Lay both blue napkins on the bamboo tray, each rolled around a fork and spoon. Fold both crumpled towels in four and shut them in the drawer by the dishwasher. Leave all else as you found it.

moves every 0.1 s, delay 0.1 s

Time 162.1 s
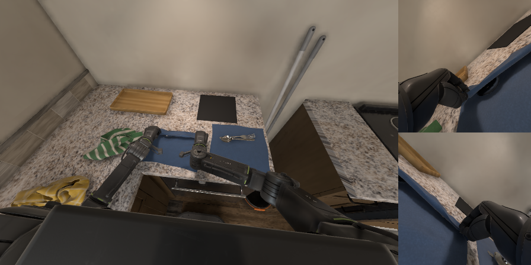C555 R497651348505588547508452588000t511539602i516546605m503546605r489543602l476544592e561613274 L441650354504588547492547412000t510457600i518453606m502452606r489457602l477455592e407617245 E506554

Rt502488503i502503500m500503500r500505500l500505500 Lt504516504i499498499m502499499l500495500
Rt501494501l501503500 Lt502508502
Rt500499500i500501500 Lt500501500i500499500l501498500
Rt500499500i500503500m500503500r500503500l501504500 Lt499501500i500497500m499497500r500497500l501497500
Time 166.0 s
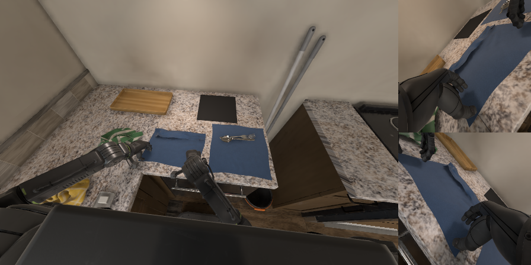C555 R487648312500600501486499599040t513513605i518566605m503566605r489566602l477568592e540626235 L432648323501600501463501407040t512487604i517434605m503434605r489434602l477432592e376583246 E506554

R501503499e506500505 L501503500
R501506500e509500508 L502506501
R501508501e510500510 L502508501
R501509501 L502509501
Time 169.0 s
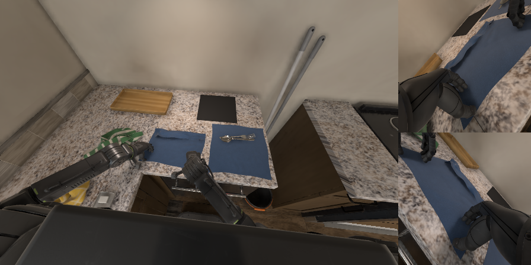C555 R487653313500600500486500599040t513513605i517566605m503565605r489566602l477568592e543627238 L432653325501600501463501407040t512487604i517434605m504434605r489434602l477432592e378588247 E506554

Ri501500500m500501500
Lm499499500
Rt500500499m500499500r500498500l500498500 L501503499501500500500t501499500i500502500m499501500r500501500l500501500
R501503500i500499500r500499500l500499500 Lt501494500i500503500m500502500r500506500l500506500
Rt500502500i500497500m500497500r500498500l500499500 L501503500t501485498i500507500m500504500
R501503501t501511499i500495500r500495500l500495500 Lt502474493i500512498m500507498
Rt502524495i499489498m500494499 L502503502t503467488i500517496m500510497r500503500l500503500
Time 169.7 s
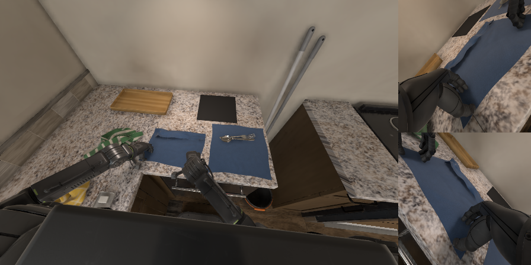C555 R487653313500600501486499599038t512513604i518564605m503564605r489564602l477567592e543627238 L432654325500600501463501407029t513480604i517439605m503437605r489439602l477437592e378588247 E506554

R501503502t503535488i499483496m500491498r500495500l500495500 Lt502480493i500513497m500509498r500505500l500505500
Rt503529488i499483495m500490497r500495500l500495500 Lt501495499i500506499m500505500r500505500l500505500
R501502500t501513496i500490498m500492499r500494500l500494500 L501502500t499505503i500500501m500500501r500502500l500502500
R501502500t500500501i500496499m500496500r500495500l500494500 Lt498514506i500496502m500497502r500499500l500499500
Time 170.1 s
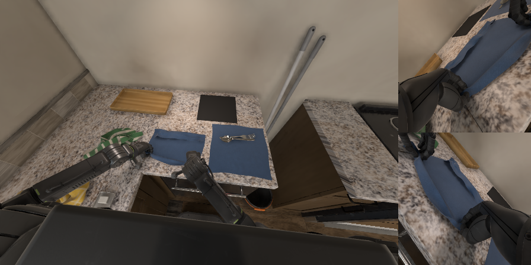C555 R487654313500600501486499599000t514542597i517551603m503555603r489558602l477560592e543626238 L433654325501600501463502407000t515459598i518449603m503446603r489444602l477442592e379588247 E506554

R501502501501500500500t499494503i500498500m500500501r500498500l500498500 L501503500t498519506i500493502m500495502r500497500l500497500
Rt499486506i500502502m500503502r500501500l500501500 L501503501500500500500t499515504i500493502m500497502r500499500l500499500
R500503501t498481506i500506502m500505502r500503500l500504500 Lt500510502i500493502m500497502
R500503501i501506502m500503502r500502500l500502500 L501504501i500496502m500499502r500502500l500502500
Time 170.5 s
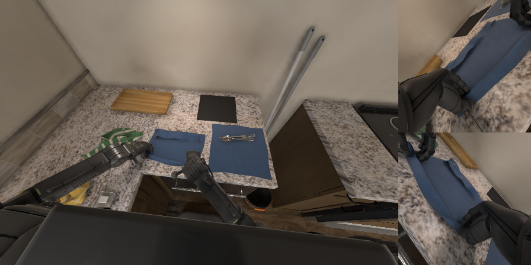C554 R487654314500600502486498599005t514534601i517550603m503553604r489555602l477557592e543627238 L433654326501600502463502407016t513473603i518445604m503444605r489442602l477440592e379589248 E506554

R500503501500500500500t499491502i501507502m500503502 L501504501500500500500t500507502
R501504502t500495502i501503501m500500501r500498500l500498500 L501504501t500503502i500499501m500501501r500503500l500503500
R501504502t501504500i500499500r500494500l500494500 L501504501501500500500t501492499i500504499m500502499r500506500l500506500
R501504502500500500500t502513496i499494498m500498499 L501504501t502480494i500511497m500506498r500506500l500506500
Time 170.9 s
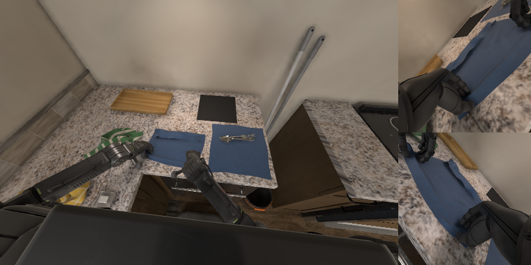C554 R486654315500600502486498599016t513526603i518554605m503554605r489556602l476557592e543626239 L433654326501600502463503407019t513476604i517444606m503445606r489445602l477443592e379589248 E506554

R501504502501500500500t503525490i499487496m500494498 L501503502t503470487i499517494m500509497r500505500l500505500
R501503502t504528486i499485494m500492497 L501502503501500499500t503474487i499515494m500508497r500503500l500503500
R501502501501500500500i500488495r500499500l500498500 L501502501t502482490m500505498r500503500l500503500
R501502500502500500500t503520488i500487495m500495498r500498500 L501502500502500499500m500504499r500503500l500503500
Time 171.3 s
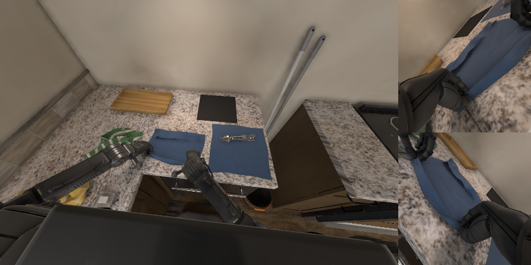C555 R486654315500600503486497599000t514539600i517549603m503549603r489551602l476553592e543626238 L433654326502600503463504407000t513462600i517451604m503453603r489451602l477449592e379589247 E506554

R501503501t503520488i500486495m500495498l501497500 L501503500t503483491
R500503501502500500500t503520488r500497500 L501503501502500500500t504481490i500515495m501505499r500502500l500502500
Ri498484494m501494498l500498500 Lt504480489r500502500l500502500
R500503501501500500500t503520488l500498500 L501503502501500500500t504479488i500516494m501505498
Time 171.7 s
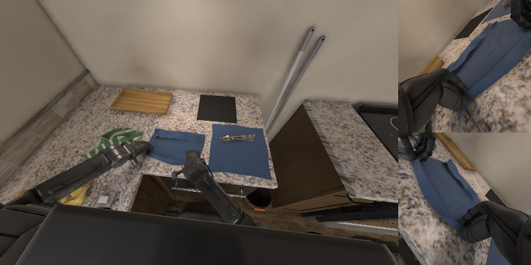C554 R486654316499600505486495599000t514541599i519549604m503548603r489548602l477550592e543627239 L433654327502600506463506407000t513462601i516451604m504454603r489454603l477452592e379590247 E506554

R501504502501500500500r500498500 Lt504476486i500517492m500506497r500502500l500502500
R502504502501500500500t504521488i500483493m500494498 L501503502501500500500
R502504502l500499500 L502504501i499518492
Rr500499500l500499500 L502503501i493513494m500508497r500501500l500501500
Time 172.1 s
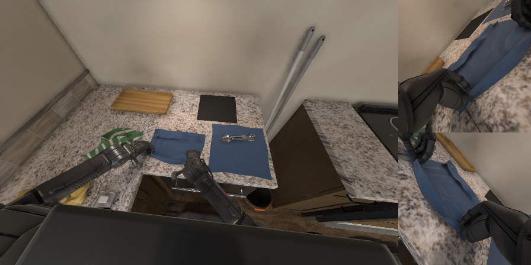C555 R486654316499600507486493599000t514543599i521547604m503547603r489546602l477548592e544627238 L433654328503600507463508407000t514459600i524455603m504453603r489456603l477454592e380590247 E506554

Rt503518488i493486494m501493497r500498500l500498500
R500503500t503517489i492488495 Lt505479487i496516493
Ri494487494m501492497
Rt505516490i497484493 Lt507479487r500501500
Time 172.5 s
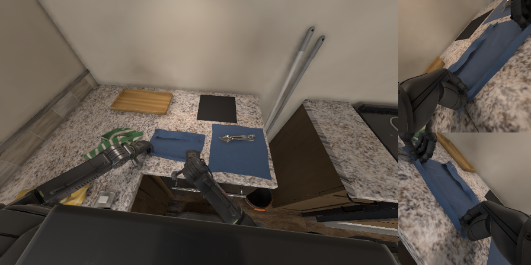C554 R486654316499600507486493599000t512547598i519547604m503549604r489544602l477546592e543627239 L434654328503600508463508407000t510459600i517453604m502452604r489456603l477455592e380591247 E506554

Rl500499500 Lt507478487i499517492l500501500
Rm501490496r500499500
Rt504516490 Lm501509496
Li498517492
Lt506478486m501510496
Rt504517489l500499500 Li498518492r500501500
hold
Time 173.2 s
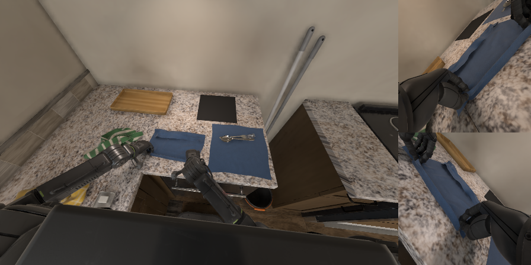C554 R486654316499600507486493599000t513547598i523546604m504549605r489543602l477545592e543627239 L433654328503600508463508407000t511459600i518453605m503453605r489457603l477456592e380591247 E506554

R501502501501500500500 L500502500l500501500
R501497503502500501500 L500498502500499500500t507477486
R502490506504501501500m500489495 L500492504500498500500
R502482509506501501500r500499500 L501484507i499519491
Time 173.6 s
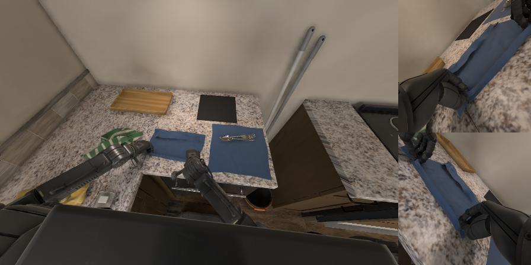C555 R486653317499600509486491599000t513547598i523546604m504549605r489543602l477544592e543626238 L433654328503600508463508407000t510459601i517453605m502453605r489458603l477457592e380590246 E506554

R503475511508501501500i493484493 L502479509501498499500t507476485m502510495r500501500l500501500
R503474512508501501500 L503477509501497499500m502511495
R503475514507501501500m502489495 L503478510501497499500
R503476517506501501500l500499500e500498516 L503480512502497500500
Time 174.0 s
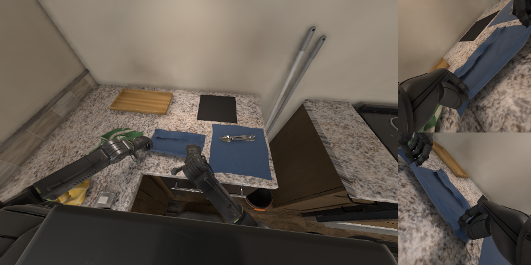C555 R487646321498599517487483598000t513548598i523545605m502548605r489542602l477544592e544626239 L434647331504600508466509406000t510459601i518453605m504453605r489459603l477457592e379589247 E506554

R503477519505501501500t504517489e502497522 L502481515502496500500
R503478521504502501500r500499500e504496526 L503482516503496499500
R504479523e504494528 L504482518503496499500
R504481524503501500500e504493529 L505484518503496499500
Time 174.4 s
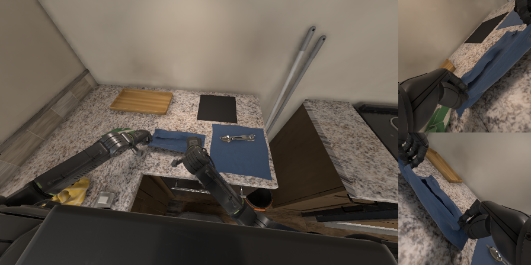C555 R487638327497598522489478597000t513548598i523545605m502549605r489542602l476543592e544625245 L435641336504599511470511405000t510459601i518453605m504453605r489459603l477458592e380590250 E506554

R505483525i494484492e504492529 L504486519503495500500
R505487525502501500500m502488494e502492526 L504489520502495500500
R505489527500501501500e502491527 L504492521501495500500
R505492528498500501500i498482491e502489529 L505495523500496500500
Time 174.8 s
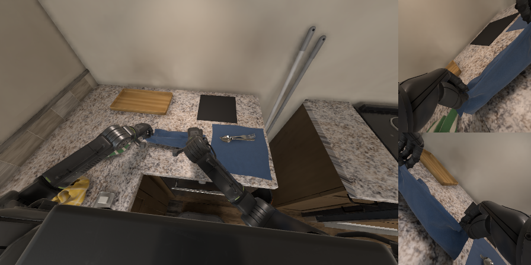C555 R489633336498597524490476597000t510549598i518546605m502550606r489541602l476543592e545623254 L436637343504599513475514404000t510459601i518453605m504453605r489459603l477458592e383593254 E506554

R505494529496500500500e502487532 L505497524499496500500
R505495530495500499500e504483536 L505497525498495501500
R505496530493500499500e506480538 L505497524497495501500
R505497529493500500500e507478538 L504498522496496501500
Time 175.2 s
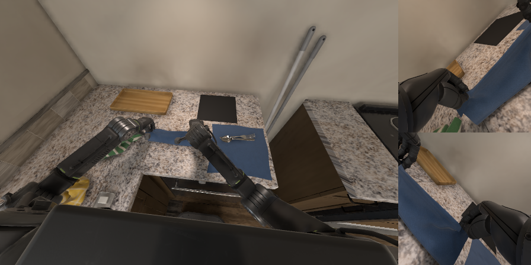C555 R490631346498598519490481598000t511549598i518546605m502550607r489541602l476543592e546619264 L437636351503599511480512403000t510459601i518453605m504453605r489459603l477458592e388597260 E506554

R506501529493500500500e505478534 L504501520496496501500
R505506528493500500500e502479530 L504505519496497501500
R505510527493500499500e501479528 L504508518495496501500
R504514526493500500500e501478527 L504511517494497501500
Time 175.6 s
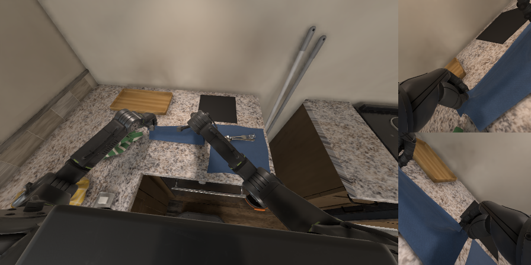C555 R491633356499599511490489599000t511549598i518546605m502550607r489541602l476543592e547612276 L438637358502600506484507401000t510459601i518454605m504453606r489459603l477458592e393600267 E506554

R504517525493500500500e501477526 L503513515494497501500
R504519523494500500500e500477524 L503513513494498501500
R504520521494500500500e498478522 L503514511495497501500
R503521519495500499500e495478520 L503514510494498501500
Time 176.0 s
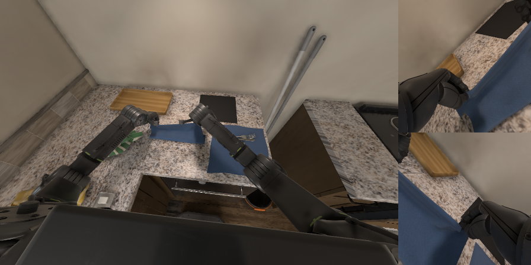C555 R492638364500600502490498599000t511549598i518546605m502551607r489541602l476543592e548605284 L439641363501600499487499401000t510459601i518454605m504453606r489459603l477458592e398601274 E506554

R503521516496500500500e493480518 L502515508495498501500
R502521514496500500500e491481515 L502513507495498501500
R502519510497500500500e491484512 L502512505496498501500
R502516507e491487509 L502509503496499501500
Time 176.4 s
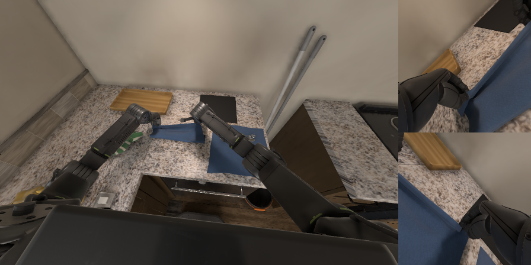C555 R492646370500600497490503599000t511549598i518546605m502551607r489541602l476543592e546598290 L439646366500600492490492401000t510459601i518454605m504453606r489459603l477458592e403602278 E506554

R502510504499500500500e494491506 L501506501
R502505501
hold
hold
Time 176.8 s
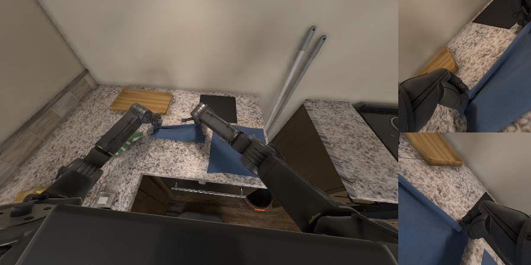C555 R493649371500600495490505599000t511549598i518546605m502551607r489541602l476543592e544594292 L439649367499599489490489401000t510459601i518454605m504453606r489459603l477458592e405603280 E506554

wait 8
R501500500 L501501500
R501501501 L501502502
R501503503e495492505 L502504504
R501504504e494490506 L502504505
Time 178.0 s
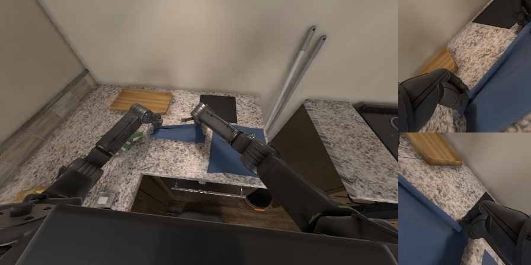C555 R493650372500600495490505599000t511549598i518546605m502551607r489541602l476543592e544594293 L440649367500599489490489401000t510459601i518454605m504453606r489459603l477458592e405603280 E506554

R502504504e494490507 L502504505
R502502504e494491505 L502503504
R502501503e495492505 L502502503
R501500502e495492505 L502500502
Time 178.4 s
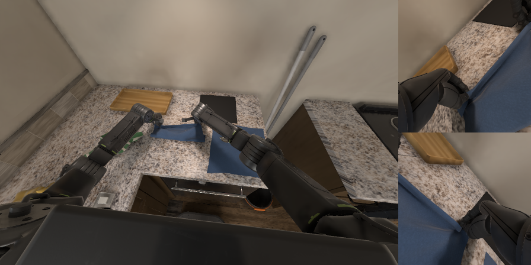C555 R493651374500600495490505599000t511549598i518546605m502551607r489541602l476543592e543592294 L440651369500599489490489401000t510459601i518454605m504453606r489459603l477458592e407603281 E506554

R501499502t505509495i498486494m502488495r500502500l500501500e496492504 L501499502t505483491i499515494m500509496r500499500l500498500
Rt503494503i499495498m501494497r500505500l500505500e496493504 L501499502t503499500i500505498m500503498r500494500l500495500
R501499501t502482506i500502500m501499498r500507500l500507500 L501499502t502511503i499498500m500498499r500491500l500492500
R502498501t503480507m501497498r500506500 L501499501t502511503m500499499r500493500l500495500
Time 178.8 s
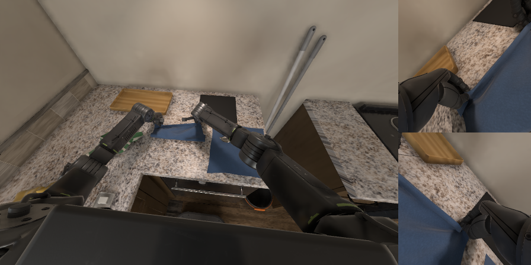C555 R493652375500600495490505599000t510548598i517547605m502551607r489544602l477546592e542589296 L440651370499599489490489401000t511460601i519454605m503452606r489456602l477455592e408603282 E506554

Rt504473507i500506500m502501498r500508500l500507500e497494503 L501499501t503516503i498493500m500495499r500493500l500493500
R501499500t504482504i500504500m501501500r500504500l500504500 Lt501508502i500496500m500497500r500497500l500496500
Rt501491500i500506500m500505500r500506500l500506500 L501499500t500507500i500494500m500494500r500494500l500493500
Rt499499499m500504500l500505500e497494503
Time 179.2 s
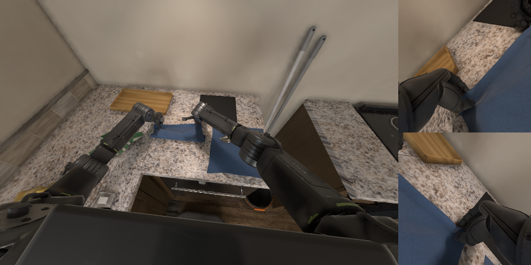C555 R493652376500600495490505599017t514522605i518552605m504551605r489552602l476553592e542588296 L440651371499599489491489401013t513474605i517448605m504448605r489448602l477447592e408603283 E506554

Rt499502499
R502498499t499501500i500502500m500503500r500503500l500503500 Lt500502500i500498500m500498500r500498500l500497500
hold
Ll500499500
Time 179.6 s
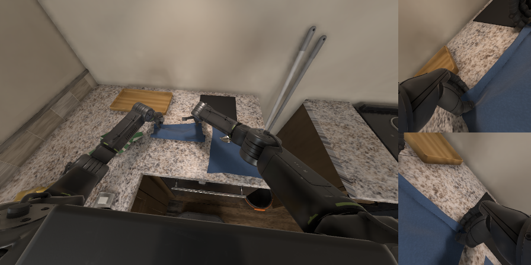C555 R493652376500600495490505599020t513523605i518555605m504556605r489556602l476558592e542587297 L440651371499599490491489401020t513477604i517445605m503444605r489444602l477442592e409603283 E506554

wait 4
R501499497
hold
hold
hold
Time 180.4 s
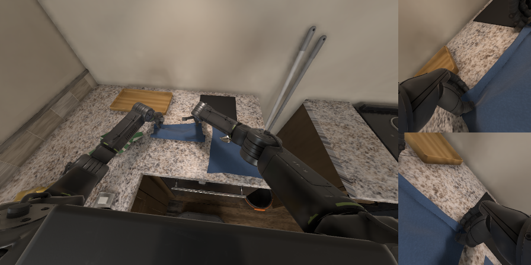C555 R493652376500600495490505599021t513523605i518556605m503556605r489557602l476558592e542587297 L440651371499599490491490401021t513478604i517444605m503444605r489444602l477442592e409603283 E506554

R501489499501499500500t500499500i500501500m500501500 L501489500503500500500t500501500i500498500m500498500r500498500l500499500
R501479499503499500500t500498500i500502500r500501500l501501500e513490507 L501479501505500500500t500503500i500496500m500497500r500496500l500497500
R503470499505500500500e522488508 L502472500507500500500t500504500i500496500m500496500r500496500l500496500
R507467497507501501500e528489507 L505472497507500500500
R514471494508502501500 L511476492t500505500i500495500m500495500r500495500l500495500
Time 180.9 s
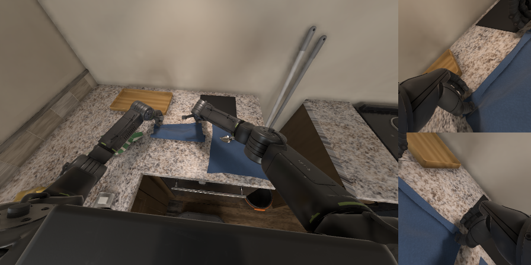C555 R493646376501600498489502599024t512521605i518557605m503557605r489558602l477559592e546585299 L440646372499600494491494401026t513480604i517441605m503441605r489441603l477439592e407602282 E506554

R522475491509502501500 L517480487503500500500t500503500i500497500m500497500r500497500l500497500
R531480488509503501500 L523485482502500500500t500507500i500493500m500493500r500493500l500493500
R538483486509504501500l500501500 L527488479t500503500i500498500m500498500r500498500l500498500
R544485483508505501500 L529491477501500500500t500507500i500493500m500493500r500493500l500493500
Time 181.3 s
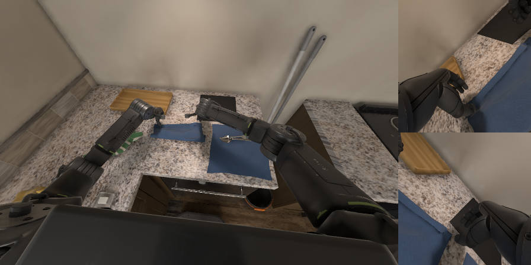C555 R499638374500600508492492599024t512521605i518558605m503557605r489558602l477559592e559584299 L445639369499600499491499400036t513484604i517436605m503436605r489436603l477434592e406602281 E506554

R546487482508506501500 L529493477t500502500i500498500m500498500r500498500l500498500
R545487481507505500500e546499484 L526496480t500507500i500493500m500493500r500493500l500493500
R543487481507505500500e543497483 L523498483t500502500i500499500m500499500r500499500l500499500
R542486480506504500500 L519499486t500507500i500494500m500494500r500494500l501497500
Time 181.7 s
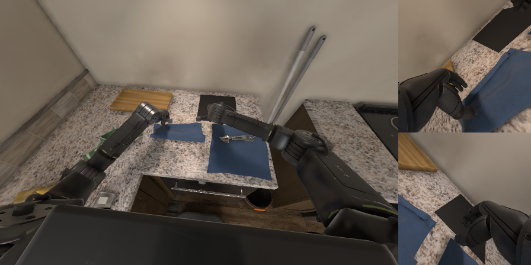C555 R513633369500598518498482598024t512521605i518558605m503557605r489558602l477560592e575585294 L454637362499600500491500400046t513490604i517431605m503431605r489431603l477428592e407605279 E506554

R542486478506504500500m500501500r500501500 L517500488t500502500i500499500m500498500r500499499l500499500
R542486476506504499500 L515501489t500507500i500493500m500493500r500493499l500494498
R543487473506504499500 L515502489t500502500i500498500m500498500r500498500l500498499
R544488471505504499500 L514503490t500507500i500493500m500493500r500493500l500494498
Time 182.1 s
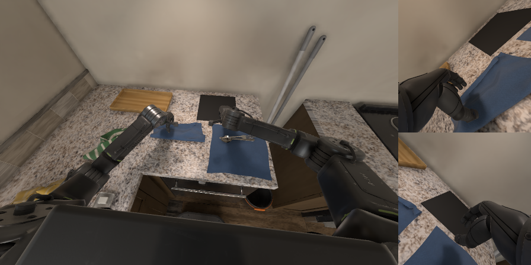C555 R527628363501597525502475597025t512521605i518558605m503558605r489559602l477560592e589584287 L460637358499600500491500400056t512495604i518427605m503426605r489426602l477424592e409607278 E506554

R544488469505504500500e539490469 L512505491t500502500i500498500m500498500r500498500l500497499
R542489470504504500500 L510506493t500506500i500494500m500494500r500494500l499494498
R538490472504503500500 L508506494t500502500i500498500m500498500r500497500
R530493477 L506505496t500504500i500496500m500496500r500496500l500496498
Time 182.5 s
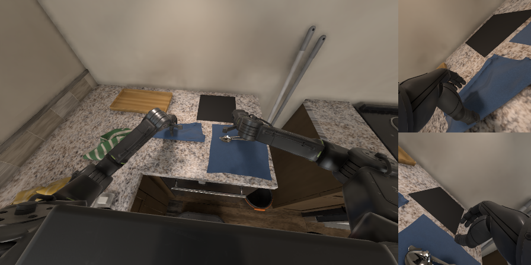C555 R541624354502595532507468595025t512521605i518558605m503558605r489559602l477560592e602581276 L464639355499600499491499400067t512500604i518421605m503421605r489421602l477421590e411609277 E506554

R522494483502502499500 L504504497
R513497490 L502503498l500498499
hold
hold
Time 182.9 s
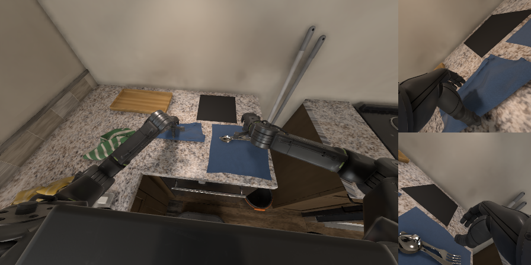C555 R549622347503594534509466594025t512521605i518558605m503558605r489559602l477560592e609579269 L465640355499600500491500400075t512504604i518417605m503417605r489417602l477419589e412610277 E506554

hold
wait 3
R499499499 L499499498
R498500499
hold
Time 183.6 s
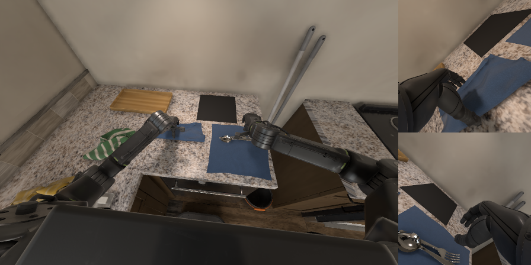C555 R550622347504594534509466594025t512521605i518558605m503558605r489559602l477560592e610579268 L465641354499600500490499400075t512504604i518417605m503417605r489417602l477418589e412610277 E506554

R499500499
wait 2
L499503500
L499507500
L499512501
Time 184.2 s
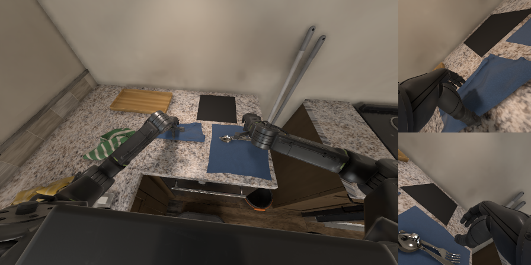C555 R550622347504594534509466594025t512521605i518558605m503558605r489559602l477560592e609579269 L465641354499600500491499400075t512504604i518417605m503417605r489417602l477418589e412610277 E506554

L500516501
L500518501
L500519500
L500517499
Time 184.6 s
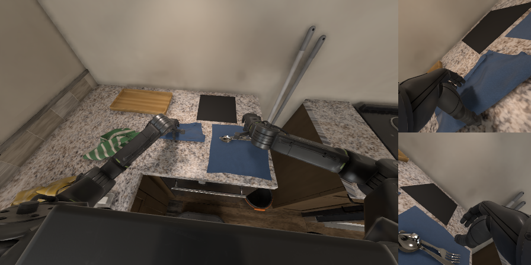C555 R550622347504594534509466594025t512521605i518558605m503558605r489559602l477560592e609579269 L465646355499600499490499400075t512504604i518417605m503417605r489417602l477418589e412611276 E506554

L500516499
L499512499
L499509499501500500500
hold
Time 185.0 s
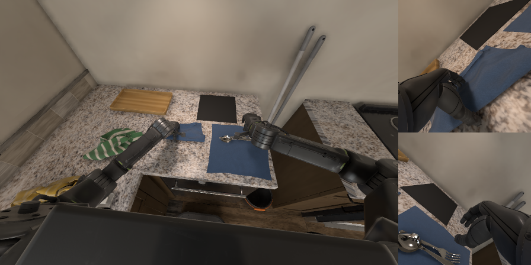C555 R550622347504594534509466594025t512521605i518558605m503558605r489559602l477560592e609579269 L465652355499600499490499400075t512504604i518417605m503417605r489417602l477418589e413612275 E506554

hold
L500500499
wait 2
Lt500497501i500501500m500501500r501501500l499500500
Lt500491501i500504501m500502500
Lt500497500i500504500m500504500r500503500l500501501
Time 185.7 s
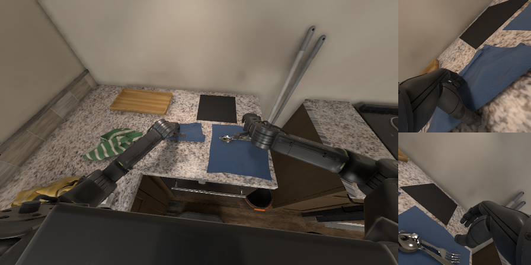C555 R550622347504594534509466594025t512521605i518558605m503558605r489559602l477560592e609579269 L465653355499600500490500400074t512504605i518417605m503417605r489417602l477418589e414612274 E506554

Lt500490501i500505501m500503500r500505500l500502501
Lt500503499i500499499r500502500l500501500
Lt500495500i500502500m500502500r500504500l500503501
Lt501487500i500507501m500505500r500504500l500503501
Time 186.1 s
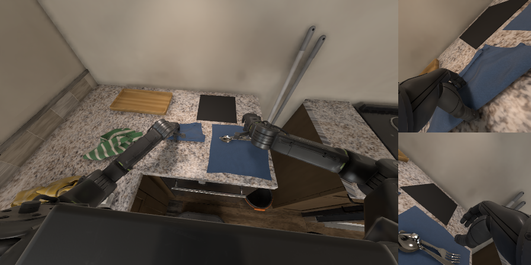C555 R550622347504594534509466594025t512521605i518558605m503558605r489559602l477560592e609579269 L465653355499600500490500400062t512496606i518422606m503421605r490421602l477420590e414612274 E506554

Lt500500499i500502500m500502500r500502500l500499500
Lt500494500i500504500m500503500r500504500l500501500
Lt501487498i500508499m500506500r500505500l500502500
Lt501477496i500513499m500509499r500505500l500504500
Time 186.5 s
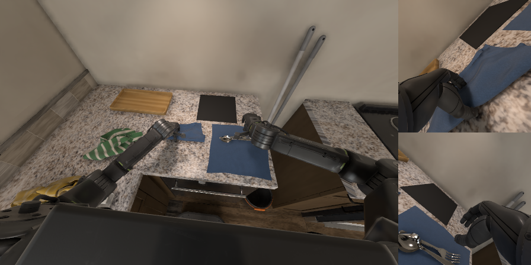C555 R550622347504594534509466594025t512521605i518558605m503558605r489559602l477560592e609579269 L465653355499600500490500400055t513492605i518425606m503424605r490424602l477424591e414612274 E506554

Li500512499m500509499r500506500l499504499
Lt500492498i500506499l500504500
Lt500507501i500498500m500500501r500501500l499499499
Lt499518503i500492500m500496501r500497500l499495499
